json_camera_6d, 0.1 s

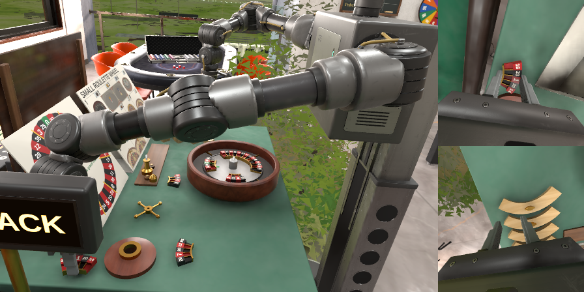R -46 -174 1324, -6 89 44, -2 44 -90, 41. L -304 244 659, -6 89 45, -10 -46 88, 36. Base. Camera 557, 6 -89 -45
{"right": {"position": [-0.046, -0.174, 1.324], "rotation": [0.998, 0.067, 0.011, -0.020, 0.444, -0.896], "gripper": 0.041}, "left": {"position": [-0.304, 0.244, 0.659], "rotation": [-0.993, -0.008, -0.118, -0.101, -0.455, 0.885], "gripper": 0.036}, "base": [0.000, 0.000, 0.000]}

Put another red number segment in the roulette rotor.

{"right": {"position": [-0.046, -0.175, 1.324], "rotation": [0.998, 0.067, 0.011, -0.020, 0.444, -0.896], "gripper": 0.041}, "left": {"position": [-0.298, 0.219, 0.649], "rotation": [-0.995, -0.018, -0.103, -0.084, -0.452, 0.888], "gripper": 0.000}, "base": [0.000, 0.000, 0.000]}
